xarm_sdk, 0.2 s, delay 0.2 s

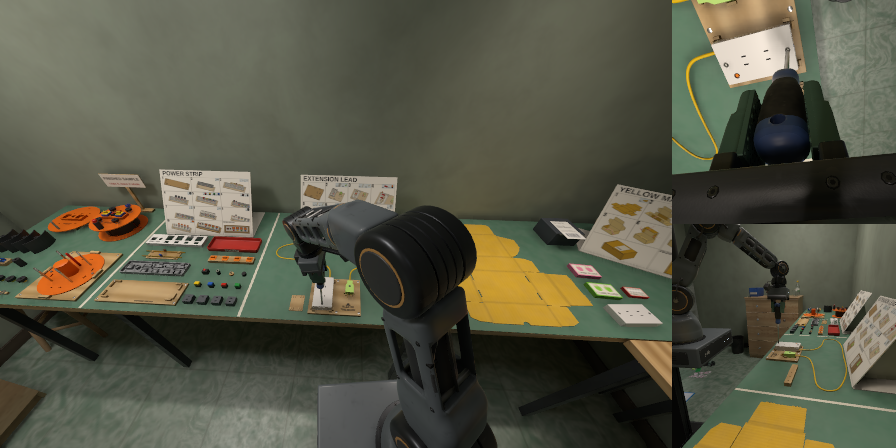R 428 187 205, -3 -18 -98, -99 16 0, 31. Base. Camera 24 162 745, 75 -4 -66, -6 -100 0
arm.set_servo_cartesian([428.5, 187.3, 204.9, 179.7, -10.3, -99.3])
arm.set_gripper_position(283)
base.move(0.0, 0.0, 0.0)

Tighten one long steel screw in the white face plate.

arm.set_servo_cartesian([428.0, 186.3, 205.4, 179.9, -9.8, -44.9])
arm.set_gripper_position(198)
